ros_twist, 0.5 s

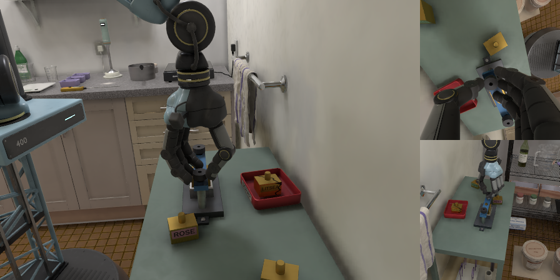R 674 -129 110, 0 0 -100, -99 17 0, 26, tips 0 -24 175, 30 17 176, 0 26 178, -30 18 176. Camera 819 -663 403, -21 90 -38, 98 20 -5

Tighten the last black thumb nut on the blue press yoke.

twist: {linear: {x: 0.000, y: -0.002, z: -0.002}, angular: {x: 0.00, y: 0.00, z: -1.84}}
gripper: {position: 0.012}
thumb: {thumb_x: 0.000, thumb_y: -0.014, thumb_z: 0.006}
index: {index_x: 0.000, index_y: 0.007, index_z: 0.003}
middle: {middle_x: 0.000, middle_y: 0.007, middle_z: 0.002}
ring: {ring_x: 0.000, ring_y: 0.006, ring_z: 0.002}
